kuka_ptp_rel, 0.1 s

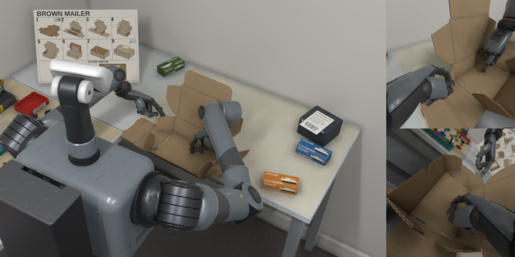R joints 43 24 -40 82 59 -81 -36, 590 -54 827, -4 -24 -97, 16 96 -24, 0, tips 35 77 94, 30 112 119, 6 40 64, -13 37 59. L joints 28 36 -14 85 74 -78 4, 598 204 859, -37 -44 -82, -88 44 16, 0, tips 36 -78 95, 30 -111 120, 6 -40 65, -13 -38 60. Torso joints 649. Base. Camera -506 -553 2035, 66 34 -67, 48 -88 2

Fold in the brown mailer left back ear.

R: PTP_REL {A1 0.01, A2 -0.01, A3 0.00, A4 -0.05, A5 0.01, A6 0.01, A7 -0.03}
L: PTP_REL {A1 -0.46, A2 0.45, A3 -2.01, A4 3.64, A5 -3.36, A6 0.24, A7 1.17}
L: SET_index({index_x 0.0, index_y 1.0, index_z -0.5})
